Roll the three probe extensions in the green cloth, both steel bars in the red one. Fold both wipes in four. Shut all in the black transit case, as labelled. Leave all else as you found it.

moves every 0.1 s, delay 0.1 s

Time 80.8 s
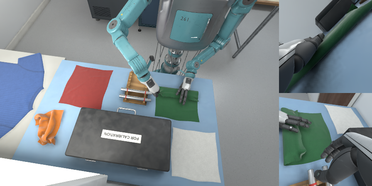C562 R519676349507594532561522423031t515524624i521570625m504570625e469631416 L573715357487590458525544586030t556396575i527356596m504347602e642671444

L500501500
L500502499
L500502499
hold
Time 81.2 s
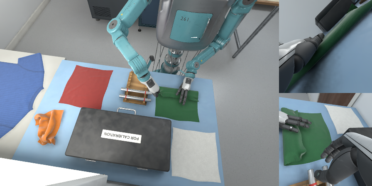C562 R519676349507595532561522423031t515524624i521570625m504570625e469631416 L573716357487590458525544586030t556396574i527356596m504347602e642671444

hold
L500502499t499500500
L500502497
L500501495
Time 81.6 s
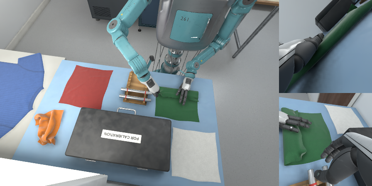C562 R519676349507595532561522423031t515524624i521570625m504570625e469631416 L573716357487590458525544586029t554396574i527356596m504347602e642671443

L500501494500499499500
L499501493t501500501
L499501492
L499502492t501501501e500500490
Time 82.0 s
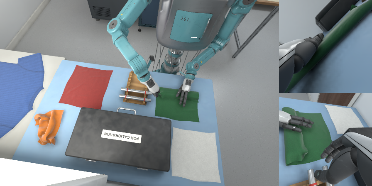C562 R519676349507595532561522423031t515524624i521570625m504570625e469631416 L573716354488590457525544586029t556396574i527356596m504347602e641671441

L499501491t501501501
L499501491t501500500
L499502491t501500500
L499502491
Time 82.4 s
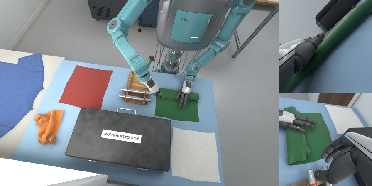C562 R519676349507595532561522423031t515524624i521570625m504570625e469631416 L572716350488590458524544586030t556396574i527356596m504347602e640671437

L499502492t502501500
L499502492t502501501
L499502493t500501501
L500502495
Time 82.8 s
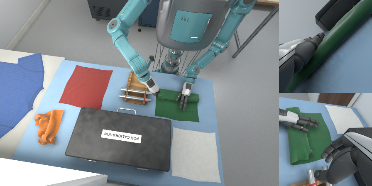C562 R519676349507595532561522423031t515524624i521570625m504570625e469631416 L572716346488590458524544586030t558397574i527356596m504347602e639671435

L500502497t498500501
Lt499500501
Lt499500501
Lt501501500
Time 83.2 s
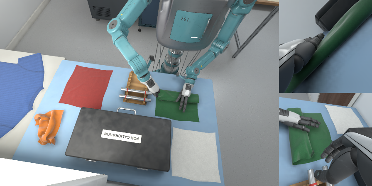C562 R519676349507595532561522423031t515524624i521570625m504570625e469631416 L572716346488590458524544586029t555396575i527356596m504347602e639671434

Lt500501500
L500502500
Lt501500500
Lt500500501
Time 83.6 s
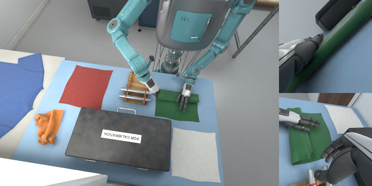C562 R519676349507595532561522423031t515524624i521570625m504570625e469631416 L572716346487590458524544586030t554396574i527356596m504347602e639671434

Lt501500500
hold
Lt501500500
hold
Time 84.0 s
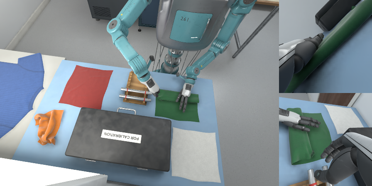C562 R519676349507595532561522423031t515524624i521570625m504570625e469631416 L572716346488590458524544586029t555396574i527356596m504347602e639671434

L500502499t501501501
L500502498
L500502496
L500502494
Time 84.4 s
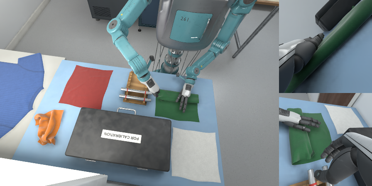C562 R519676349507595532561522423031t515524624i521570625m504570625e469631416 L572716345488590458524544586030t556396575i527356596m504347602e638671433

L499502492
L499502491
L499502491
L499503491
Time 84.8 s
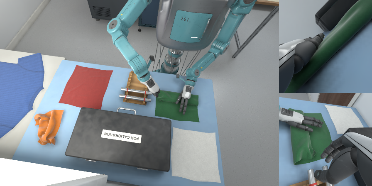C562 R519676349507595532561522423031t515524624i521570625m504570625e469631416 L571716341487590458524544586030t556397575i527356596m504347602e637670430

L499503491t500499500
L499503491
L499503490
L500503490
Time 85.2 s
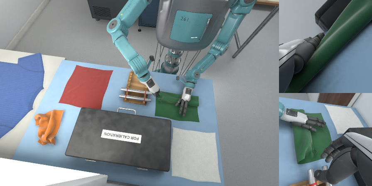C562 R519676349507595532561522423031t515524624i521570625m504570625e469631416 L570716337488590458524544586030t557397574i527356596m504347602e635669427

L501503491t498499500
L501503492t499499500
L500503494t499500500
L500503496
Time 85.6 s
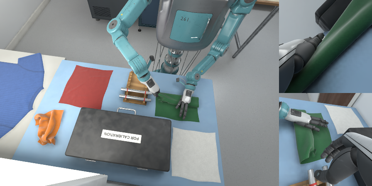C562 R519676349507595532561522423031t515524624i521570625m504570625e469631416 L570716334488590458524544586030t556396574i527356596m504347602e634669425

L500503498
Lt498499501
Lt497499501
hold
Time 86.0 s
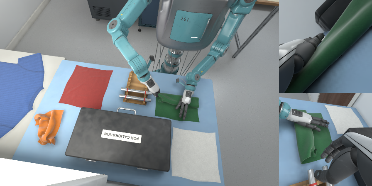C562 R519676349507595532561522423031t515524624i521570625m504570625e469631416 L570716333488590458524544586029t554395575i527356596m504347602e634668424

hold
L500503499t502501500
L500503497
L499503495t503501499
L499503494
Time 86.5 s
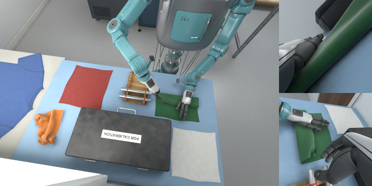C562 R519676349507595532561522423031t515524624i521570625m504570625e469631416 L570715332487590458524544586029t554396575i527356596m504347602e633668423

L499502492
L499502490t502501500
L498502489
L498502489
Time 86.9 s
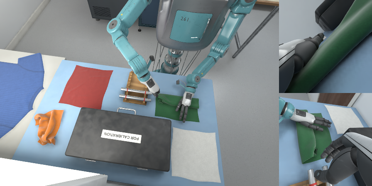C562 R519676349507595532561522423031t515524624i521570625m504570625e469631416 L569716329487590458524544586030t556396574i527356596m504347602e631667420

L499502489
L499502489t500500501
L499501489
L499501490t499499501
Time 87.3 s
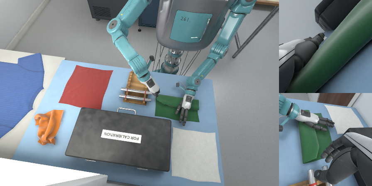C562 R519676349507595532561522423031t515524624i521570625m504570625e469631416 L569716324488590458524544587030t557397574i527356596m504347602e629665416

L499501490t498499500
L499500491t499500500
L499500493
L499501495
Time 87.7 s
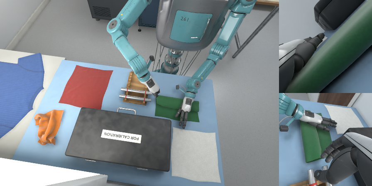C562 R519676349507595532561522423031t515524624i521570625m504570625e469631416 L568716320488590458525544586030t556396575i527356596m504347602e627664413

Lt499499500
L500500499
hold
hold
